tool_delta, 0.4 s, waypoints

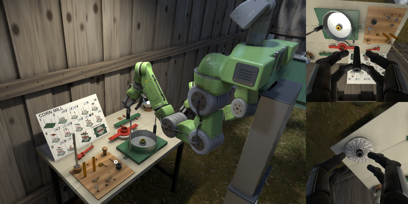R 315 803 1368, -4 99 13, -95 0 -33, 52, tips 19 -34 147, 18 34 147, -18 34 147, -18 -34 147. L -82 582 1041, -24 95 19, -64 -1 -77, 40, tips 19 28 147, 18 -28 146, -18 -16 144, -18 16 144. Base. Camera 932, 3 46 89, 100 -7 0

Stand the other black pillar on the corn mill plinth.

R500500500500500500501t499500500i500500500m500500500r500500500 L506485487500501502500t500500500i500500500m500513495r500487494 B500500500
